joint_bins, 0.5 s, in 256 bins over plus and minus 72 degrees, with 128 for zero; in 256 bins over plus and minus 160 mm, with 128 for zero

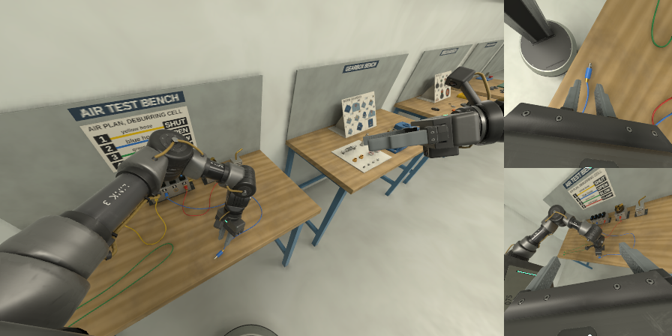R joints 77 60 -31 123 -66 29 -57, 455 -203 547, 21 88 -44, 82 -40 -41, 110. L joints 87 3 -126 83 -73 18 131, 436 153 82, -34 25 -90, 60 80 -1, 26. Torso joints 893. Base. Camera 134 9 736, 75 8 -66, 11 -99 0

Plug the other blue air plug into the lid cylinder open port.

128 128 128 128 128 128 128 255 124 129 126 127 130 124 128 61 128 128 128 128
